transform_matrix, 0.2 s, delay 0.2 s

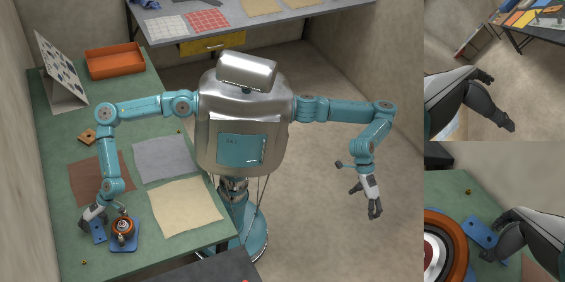R 384 -580 27, 0 0 -100, 45 -89 0, 63, tips 15 9 125, 21 87 126, 4 87 126. L 400 430 282, 0 0 -100, -88 -47 0, 96, tips 15 12 123, 21 -106 124, 4 -106 125. Base. Camera 1261 -132 1512, -68 1 -73, -3 100 3
right matrix: 0.892 0.452 0.001 0.384 0.452 -0.892 0.005 -0.580 0.003 -0.004 -1.000 0.027; gripper: 0.063; thumb: 0.015 0.009 0.125; index: 0.021 0.087 0.126; middle: 0.004 0.087 0.126
left matrix: 0.468 -0.884 0.003 0.400 -0.884 -0.468 0.000 0.430 0.002 -0.002 -1.000 0.282; gripper: 0.096; thumb: 0.015 0.012 0.123; index: 0.021 -0.106 0.124; middle: 0.004 -0.106 0.125
base: 0.000 0.000 0.000

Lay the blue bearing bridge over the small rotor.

right matrix: 0.892 0.452 0.002 0.385 0.452 -0.892 0.004 -0.580 0.004 -0.003 -1.000 0.017; gripper: 0.064; thumb: 0.015 0.007 0.125; index: 0.021 0.086 0.126; middle: 0.004 0.086 0.126
